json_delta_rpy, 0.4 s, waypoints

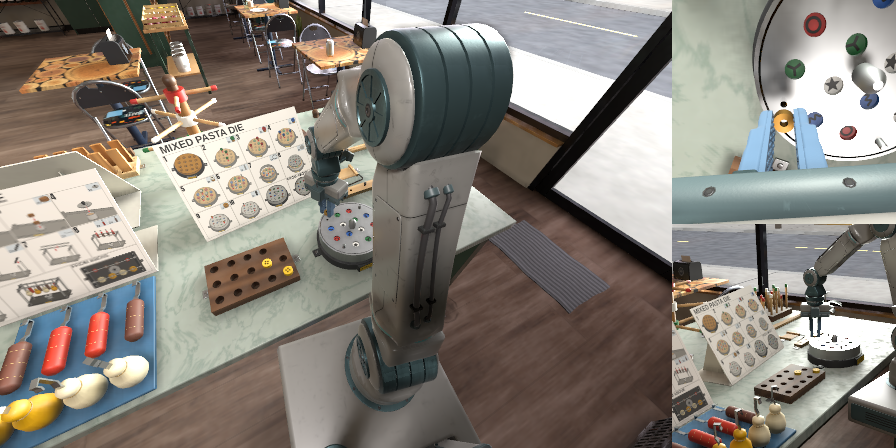R 459 10 109, 0 1 -100, -81 -59 0, 16. Camera -3 127 627, 61 -19 -77, -30 -95 0

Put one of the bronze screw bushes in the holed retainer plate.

{"arm": {"position": {"x": 0.8, "y": -0.6, "z": -21.2}, "grip": 0.06}}
